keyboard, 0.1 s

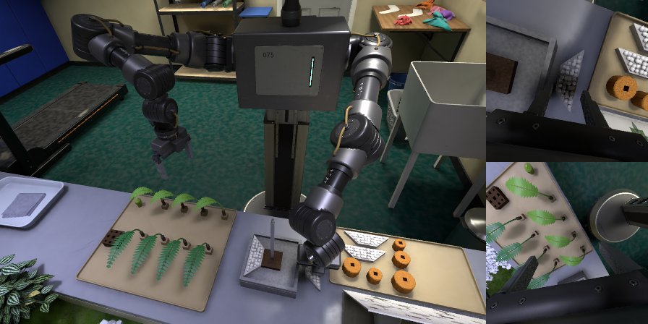R -255 574 649, 0 100 0, 55 1 84, 110. L 165 777 393, 5 96 27, 98 0 -18, 51. Base. Camera 845, -4 66 75, 100 7 0

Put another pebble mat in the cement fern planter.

-
